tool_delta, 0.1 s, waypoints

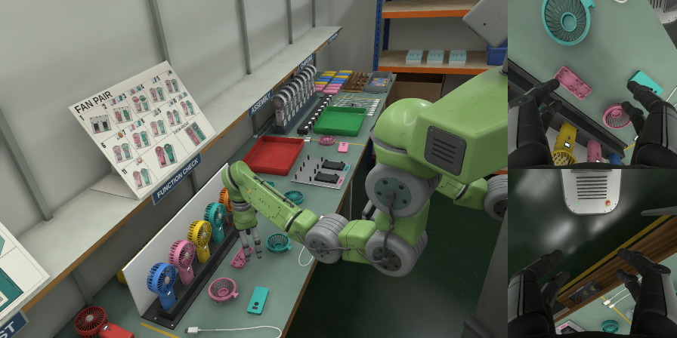R 322 777 902, 0 100 0, -90 0 -44, 81, tips 18 -51 147, 18 45 148, -18 45 148, -18 -46 148. L -105 811 891, 0 100 -1, 30 -1 -95, 100, tips 18 59 147, 18 -57 147, -18 -57 147, -18 57 147. Base. Camera 913, -5 51 86, 99 10 0

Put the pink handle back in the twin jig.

R499500500500500500512t500497499i500509499m500509499r500491499 L490470520501500554507t500502500i500495499m500495499r500505499
